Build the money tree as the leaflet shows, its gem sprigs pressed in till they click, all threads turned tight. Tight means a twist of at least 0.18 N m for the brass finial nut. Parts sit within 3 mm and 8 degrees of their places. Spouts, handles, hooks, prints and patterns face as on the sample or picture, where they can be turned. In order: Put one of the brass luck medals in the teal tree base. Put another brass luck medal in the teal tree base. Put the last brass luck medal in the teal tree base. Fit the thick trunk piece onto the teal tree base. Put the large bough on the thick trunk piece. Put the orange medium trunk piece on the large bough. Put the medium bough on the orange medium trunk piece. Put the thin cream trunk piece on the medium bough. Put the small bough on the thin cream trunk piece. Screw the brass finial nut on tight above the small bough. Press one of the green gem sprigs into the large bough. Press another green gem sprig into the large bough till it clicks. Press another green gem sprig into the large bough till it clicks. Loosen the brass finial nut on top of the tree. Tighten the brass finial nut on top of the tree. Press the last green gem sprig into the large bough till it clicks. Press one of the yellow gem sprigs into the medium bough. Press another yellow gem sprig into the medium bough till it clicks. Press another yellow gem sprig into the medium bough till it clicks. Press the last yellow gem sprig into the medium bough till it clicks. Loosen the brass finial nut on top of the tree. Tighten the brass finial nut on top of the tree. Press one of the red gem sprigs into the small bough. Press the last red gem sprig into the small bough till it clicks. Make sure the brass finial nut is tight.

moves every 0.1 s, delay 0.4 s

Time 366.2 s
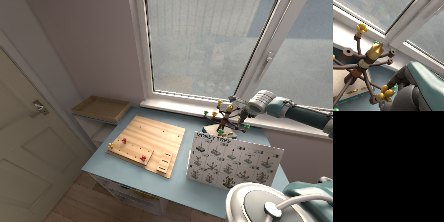C540 R604613361502600500556499583010t516529624i516564625m507545562r490543556l478542550e615546262 E470540

Rt501512497i501488496
Rt501504499i500496499
R498499498t501503500i500497500
Rl500500501
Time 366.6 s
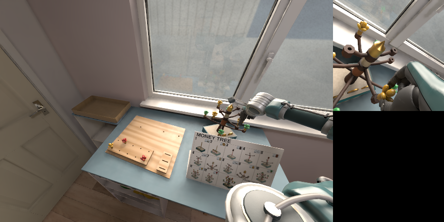C540 R604616361502600500556499583003t516534623i517559624m507545562r490543556l478542550e615547263 E470540

R499497499t500505499i500496499m499500501r500500501
R499495499t500506499i500494498
R499495499
hold
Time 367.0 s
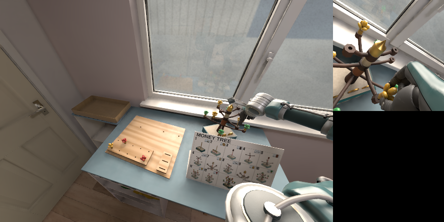C540 R604616361502600500556499583004t516533624i516560625m507545562r490543556l478542550e615547263 E470540

hold
hold
R500502499500505499500t500504499i500495499m500500501
R501504498500510499500r500500501l501500501
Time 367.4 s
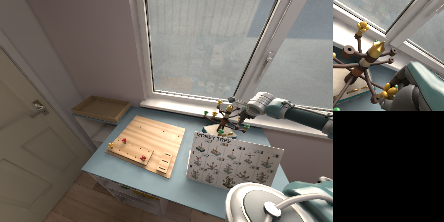C540 R604615361502600500556499583004t516534624i516560625m506545563r490543557l478542551e615546262 E470540

R500504499500507500500m500499502
R499504499i501495499l501499501
R499505499t500503499i501496499r500500501
R499505498m500500502r500499501l500499501
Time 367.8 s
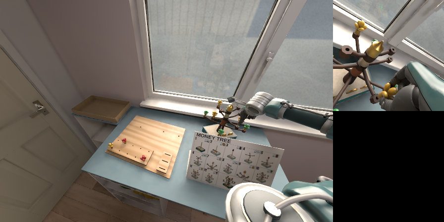C540 R604615361502600500560499580004t516534624i516560625m506545563r490543557l478542551e615547263 E470540

R499505498
R499506499t500505499i500495499
R500505500t500506499i500494498
Rt500503499i500497499
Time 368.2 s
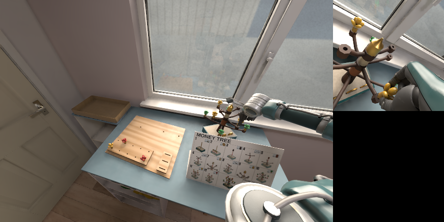C540 R604617361502600500563499578003t516533624i516560625m506544565r490542558l479541553e615547265 E470540

hold
Rt500501500m500500501r500500501l501500501
hold
Rt500502500
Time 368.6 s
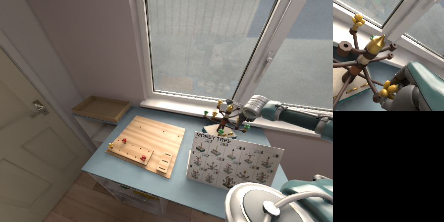C540 R605619361502600500563499578000t516536624i516557624m506544566r490542559l478540553e615547265 E470540

R499497499
R499494499t500501500
R499492499m500500501
R499492499i500500501r500500501l500500501
R499494499t500500499m500500502
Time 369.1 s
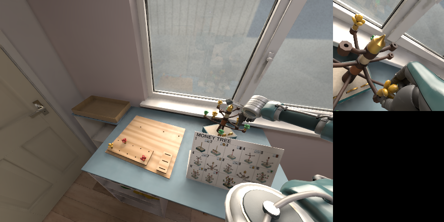C540 R605619361502600500563499578000t516536624i516557624m506544567r490542560l479540554e615547265 E470540

Rt500499500i500501500m500500502r500499502l500499502
Rm500500503r500499502
R499499499r500499502l500499502
Rt499500500m500500502r500500502
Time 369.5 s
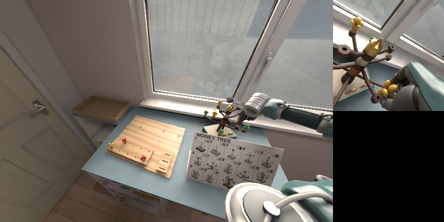C540 R605616361502600500563499578000t516536624i516558625m506544568r490542560l479540555e615547264 E470540

R499500498503499501500t500503499i500497499r500500501
R499503496507498503500i500497500m500500499r500500499l501501499
R499505495507497503500t500504499m500500498
R499504497504498502500t500504499i501497499m500500497r500501498l501501498
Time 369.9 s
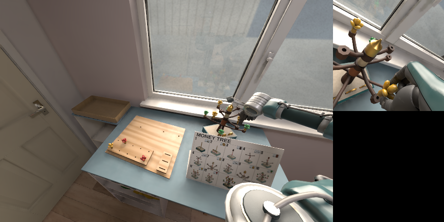C540 R605616361502600500563499578002t516535624i516559625m506544571r490541562l478539557e615547264 E470540

R499504499t500503499r500501498
R499505500t500502500i500498500l500500499
R499506500t500501500i499500500
R499506499t500502500i500499500
